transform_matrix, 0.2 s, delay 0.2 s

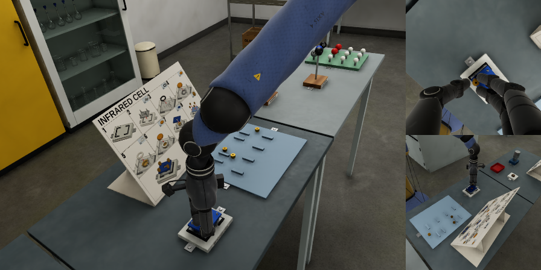R 800 295 60, 6 0 -100, 63 -77 4, 12, tips 0 -18 176, 15 16 178, -15 17 178. Camera 491 718 684, 46 -69 -57, -86 -49 -10
matrix: 0.771 0.634 0.064 0.800 0.635 -0.772 0.001 0.295 0.051 0.040 -0.998 0.060; gripper: 0.012; thumb: 0.000 -0.018 0.176; index: 0.015 0.016 0.178; middle: -0.015 0.017 0.178

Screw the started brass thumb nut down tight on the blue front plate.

matrix: 0.468 0.881 0.061 0.799 0.883 -0.469 0.003 0.293 0.031 0.052 -0.998 0.055
